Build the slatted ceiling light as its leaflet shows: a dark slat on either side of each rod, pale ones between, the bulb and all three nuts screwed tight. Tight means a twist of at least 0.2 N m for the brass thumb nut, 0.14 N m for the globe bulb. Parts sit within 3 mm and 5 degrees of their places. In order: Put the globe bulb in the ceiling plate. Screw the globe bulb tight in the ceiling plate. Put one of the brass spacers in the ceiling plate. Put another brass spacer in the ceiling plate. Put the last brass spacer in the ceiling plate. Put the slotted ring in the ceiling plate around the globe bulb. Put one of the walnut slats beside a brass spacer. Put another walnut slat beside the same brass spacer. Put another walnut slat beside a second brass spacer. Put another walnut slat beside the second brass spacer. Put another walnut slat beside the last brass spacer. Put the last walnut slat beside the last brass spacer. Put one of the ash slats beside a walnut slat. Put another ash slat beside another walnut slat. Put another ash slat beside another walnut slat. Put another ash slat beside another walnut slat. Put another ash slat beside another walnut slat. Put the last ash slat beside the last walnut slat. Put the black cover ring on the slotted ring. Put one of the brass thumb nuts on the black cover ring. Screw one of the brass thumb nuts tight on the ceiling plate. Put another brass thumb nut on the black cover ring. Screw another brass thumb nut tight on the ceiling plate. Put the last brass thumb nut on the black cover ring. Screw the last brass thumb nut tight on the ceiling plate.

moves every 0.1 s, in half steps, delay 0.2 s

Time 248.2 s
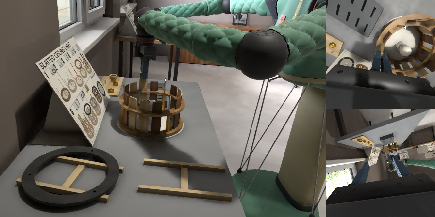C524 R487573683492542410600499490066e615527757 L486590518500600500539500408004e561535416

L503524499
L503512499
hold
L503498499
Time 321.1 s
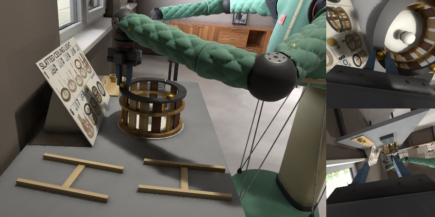C524 R487573683492542410600499490066e615527757 L469588491500600500588500452025e568547412

L501496498500612500500
L501496498500614500500
L501496498500614500500e489486507
L501496498500614500500
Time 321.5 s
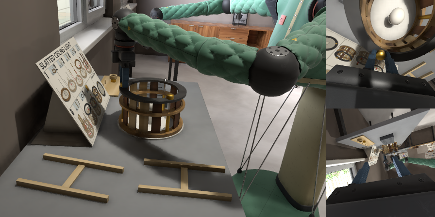C524 R487573683492542410600499490066e615527757 L469588491500600500526500403025e567543411

L501496498502616501500
L501496498502616501500
L500496500500616500500e489486507
L500496500500614500500
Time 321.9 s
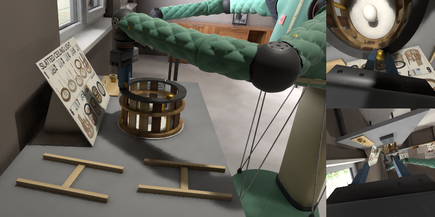C524 R487573683492542410600499490066e615527757 L469588491500600500446500416025e567540411

L502496501502612501500
L502496501502614501500e491492507
L502496501500616500500
L502496501500614500500
